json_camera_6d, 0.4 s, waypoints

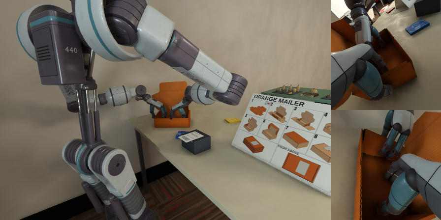R 101 82 1274, 9 95 31, -76 -13 63, 76, tips 22 10 153, 31 106 154, 6 105 154. L -48 64 1298, 15 95 27, -97 9 22, 32, tips 22 -31 152, 30 -82 154, 6 -86 153. Base. Camera 481, -9 -95 -29
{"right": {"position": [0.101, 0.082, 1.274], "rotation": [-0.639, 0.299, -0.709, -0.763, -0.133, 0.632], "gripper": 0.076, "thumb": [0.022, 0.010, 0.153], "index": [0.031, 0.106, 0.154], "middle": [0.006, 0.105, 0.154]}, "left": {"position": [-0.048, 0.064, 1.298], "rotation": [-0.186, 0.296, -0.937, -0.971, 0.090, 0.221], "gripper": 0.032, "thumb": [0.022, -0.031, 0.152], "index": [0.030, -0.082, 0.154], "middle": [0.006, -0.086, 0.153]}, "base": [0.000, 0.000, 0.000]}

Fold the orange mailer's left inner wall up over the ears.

{"right": {"position": [0.106, 0.102, 1.278], "rotation": [-0.639, 0.293, -0.711, -0.763, -0.128, 0.633], "gripper": 0.073, "thumb": [0.021, 0.012, 0.153], "index": [0.029, 0.104, 0.154], "middle": [0.006, 0.105, 0.155]}, "left": {"position": [-0.045, 0.082, 1.305], "rotation": [-0.186, 0.297, -0.937, -0.978, 0.034, 0.205], "gripper": 0.015, "thumb": [0.023, -0.050, 0.147], "index": [0.030, -0.074, 0.151], "middle": [0.006, -0.082, 0.152]}, "base": [0.000, 0.000, 0.000]}
